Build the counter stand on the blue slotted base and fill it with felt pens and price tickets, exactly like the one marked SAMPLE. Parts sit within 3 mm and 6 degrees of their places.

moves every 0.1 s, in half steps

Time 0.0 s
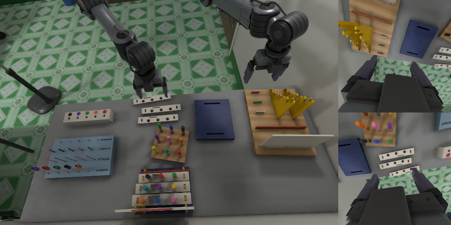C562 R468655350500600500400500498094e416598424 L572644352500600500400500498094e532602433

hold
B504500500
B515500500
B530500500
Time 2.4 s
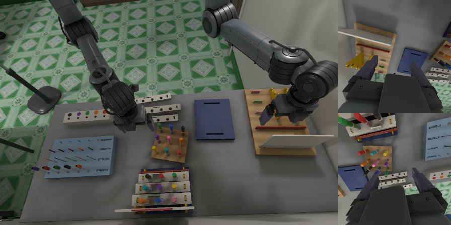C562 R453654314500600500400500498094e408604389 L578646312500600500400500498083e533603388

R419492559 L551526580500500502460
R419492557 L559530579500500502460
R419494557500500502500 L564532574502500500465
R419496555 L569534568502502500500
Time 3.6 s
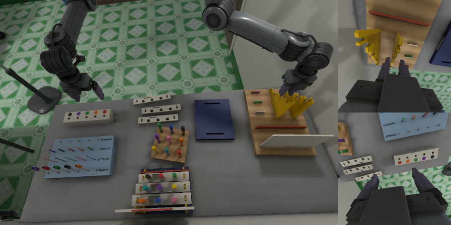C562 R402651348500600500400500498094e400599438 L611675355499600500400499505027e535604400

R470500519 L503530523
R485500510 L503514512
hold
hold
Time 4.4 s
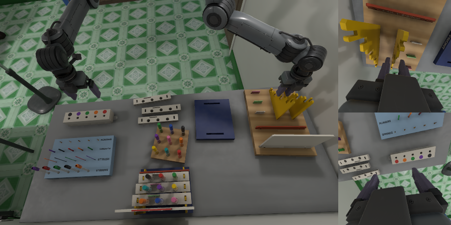C562 R397651351500600500400500498094e402598441 L611682358500600500400500506027e535604402

L500542498
L500540500
L500534500
L500528500500500500473
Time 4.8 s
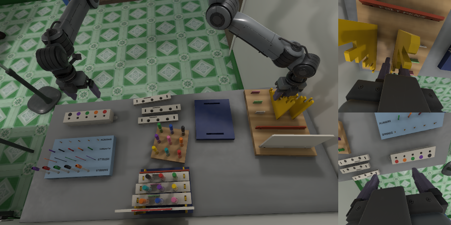C562 R397651351500600500400500498094e402598441 L611691358500600500400500506027e538604401

hold
L500504500
hold
L500500500
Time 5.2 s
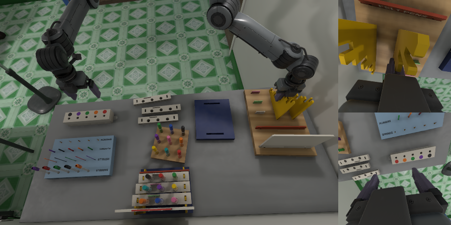C562 R397651351500600500400500498094e402598441 L611692358500600500400500506006e539604400

hold
hold
hold
Le505500507
L500498500
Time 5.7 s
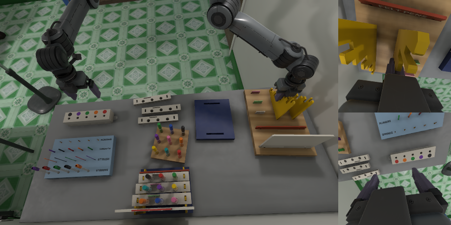C562 R397651351500600500400500498094e402598441 L611692358500600500400500506006e539604401

L500482500e501500510
L500464500
L496456502500502500500
L488454501500506500500
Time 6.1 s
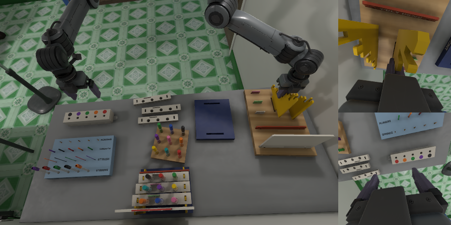C562 R397651351500600500400500498094e402598441 L610684358500600500400500507006e537604403

L461448504500518500500
L433444508500532500500
L412450510500546502500
L404456509500556502500
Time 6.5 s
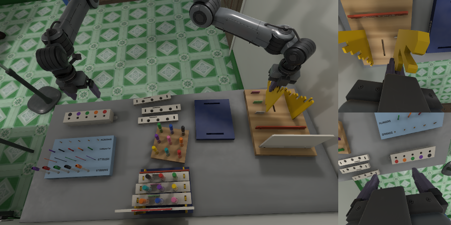C562 R397651351500600500400500498094e402598441 L595672360500600500406500534006e524606409

L403468505500562500500
L401482505500564500500
L403498505500566502500
L407512505500566502500
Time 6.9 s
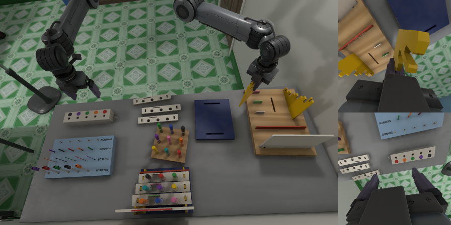C562 R397651351500600500400500498094e402598441 L573669361501600500434500575006e509605417

L409524503500566500500
L407532503500564500500
L405538505500562502500
L406544509500558502500
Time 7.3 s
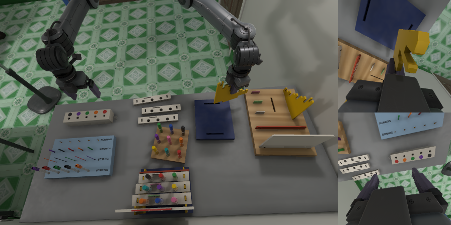C562 R397651351500600500400500498094e402598441 L553676362501600500477500597006e511601434

L412546514500550502500
L420544517500538502500
L440536511500524502500e543486527
L463526508500514502500e523494511
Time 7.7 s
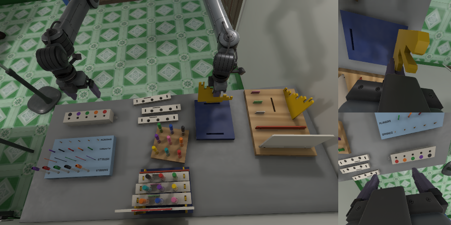C562 R397651351500600500400500498094e402598441 L537685365500600500502500600006e525597446

L481514504
hold
hold
hold
hold
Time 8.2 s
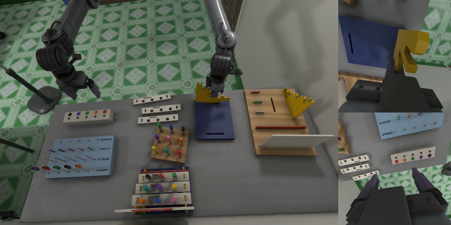C562 R397651351500600500400500498094e402598441 L536686365500600500504500600006e526597446

hold
hold
L502508500
L502516500500500502500
L502516498
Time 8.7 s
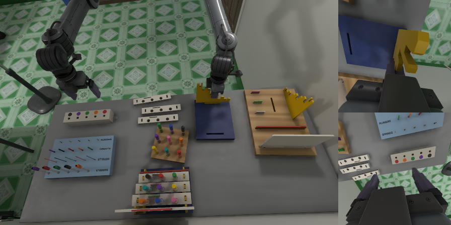C562 R397651351500600500400500498094e402598441 L536688365499600500504500600006e527597446

L500516498
L500520500
L502522500
L500512500
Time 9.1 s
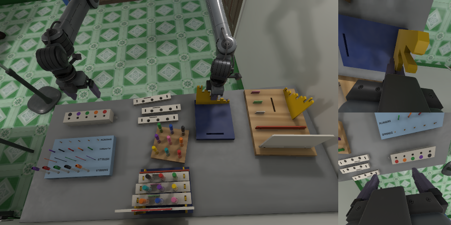C562 R397651351500600500400500498094e402598441 L536693365499600500504500600006e529598444

L500504500
hold
L500502500
L500502500498500500520
hold
L500502500500500500500
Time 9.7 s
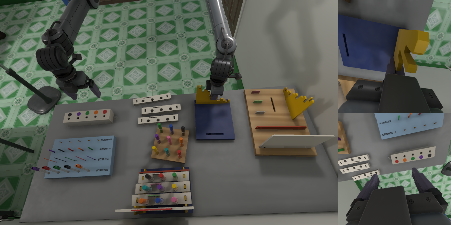C562 R397651351500600500400500498094e402598441 L536693365499600500504500600006e529597444

hold
hold
hold
L500496500
